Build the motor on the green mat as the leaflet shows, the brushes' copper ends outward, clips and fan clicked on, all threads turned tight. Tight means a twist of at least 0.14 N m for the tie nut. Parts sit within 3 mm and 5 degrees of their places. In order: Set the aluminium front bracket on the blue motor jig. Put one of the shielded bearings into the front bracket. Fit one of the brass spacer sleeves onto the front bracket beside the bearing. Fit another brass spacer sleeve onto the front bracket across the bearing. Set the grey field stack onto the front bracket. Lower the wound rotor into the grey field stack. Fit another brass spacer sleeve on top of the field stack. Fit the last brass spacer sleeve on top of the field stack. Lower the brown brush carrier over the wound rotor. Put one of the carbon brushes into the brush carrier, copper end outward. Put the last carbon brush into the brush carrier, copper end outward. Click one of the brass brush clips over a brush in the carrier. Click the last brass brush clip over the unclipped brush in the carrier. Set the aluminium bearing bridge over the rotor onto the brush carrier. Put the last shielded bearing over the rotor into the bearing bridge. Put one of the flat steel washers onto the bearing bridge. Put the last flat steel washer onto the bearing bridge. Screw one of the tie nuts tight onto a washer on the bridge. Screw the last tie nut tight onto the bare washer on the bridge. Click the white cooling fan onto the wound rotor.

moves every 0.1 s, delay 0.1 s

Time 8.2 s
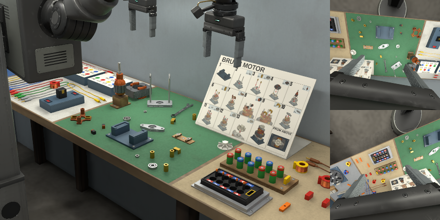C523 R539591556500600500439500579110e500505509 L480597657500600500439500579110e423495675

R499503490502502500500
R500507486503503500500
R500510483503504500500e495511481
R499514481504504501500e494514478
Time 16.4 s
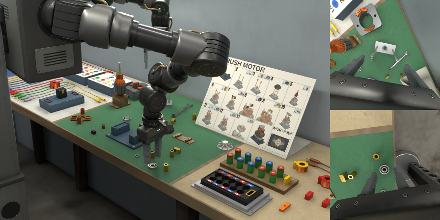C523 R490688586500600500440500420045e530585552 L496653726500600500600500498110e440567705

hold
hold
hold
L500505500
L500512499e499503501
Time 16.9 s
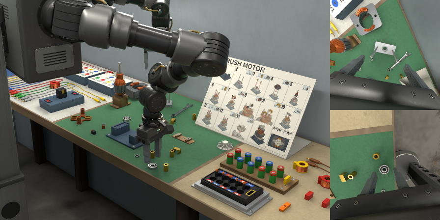C523 R490688586500600500440500420045e530586552 L496653726500600500600500499110e440567704

L499518499e500509499
L499520500e501514495
R500499500 L500522500e503519491
L500524499e503520490
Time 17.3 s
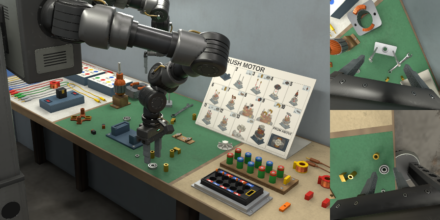C523 R490688586500600500440500420045e530585552 L496659726500600500600500499110e441571703

L500523500e503519490
L500522500e502520489
L500519500e502519489
L500515500e502515491
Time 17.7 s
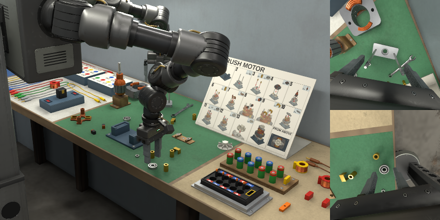C523 R490688586500600500440500420045e530585552 L496668726500600500600500499110e442579699

L500508500e501509494
L500503500
hold
L500500500500500500475
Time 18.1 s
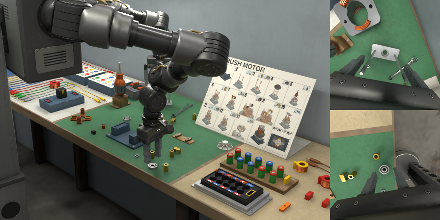C523 R490688586500600500440500420045e530585552 L496672726500600500600500499110e442583696

L500500500
hold
hold
hold
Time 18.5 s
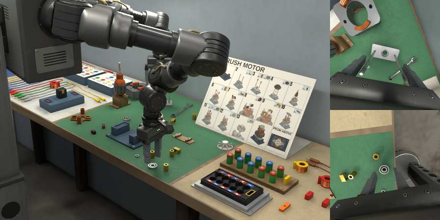C523 R490688586500600500440500420045e530585552 L496673726500600500600500499096e442583696

hold
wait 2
L500496500500500500490
L499490499
L498480496500501500500
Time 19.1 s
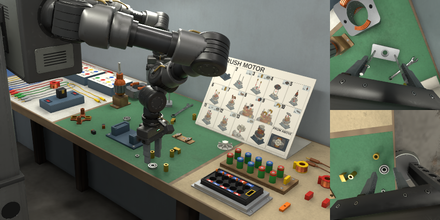C523 R490688586500600500440500420045e530585552 L496672726500600500600500499092e442583696

L496472491500502500500
L494468482500505500500
L490470472500507500500
L486478460499510499500
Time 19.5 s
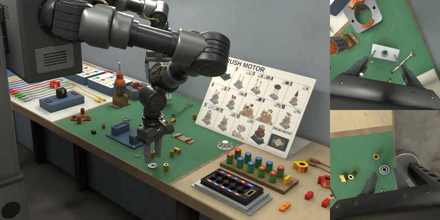C523 R490688586500600500440500420045e530585552 L495664723499600501600501496091e439573705

L483486451499512499500
L481492445499514500500e491488513
L480494442500515501500e499485502
L480495440500515501500e504485495
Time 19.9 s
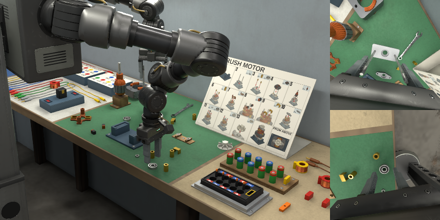C523 R490687586500600500440500420045e530585552 L488657702501600501598499478091e433566715

L479496439499515501500e507490493
L479495439499515501500
L478496440499515501500
L478496441499515500500
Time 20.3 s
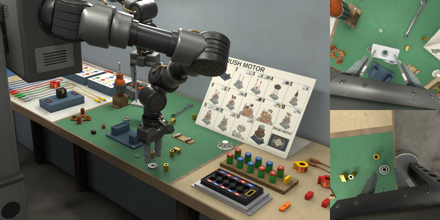C523 R490688586500600500440500420045e530585552 L480655679500600501591500459091e435561712

L480496441499515500500e516489475
L480499443500515501500e519488469
L481502446500514501500e519494465
L484506452500512500500
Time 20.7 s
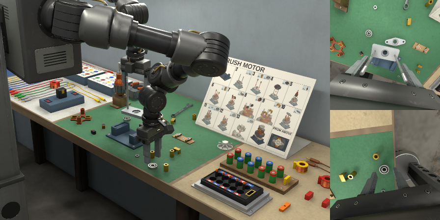C523 R490688586500600500440500420045e530586552 L473655659500600500582500443091e441559703

L486511461500510500500
L490511473500507500500
L494508484499504500500
L497503493499502500500
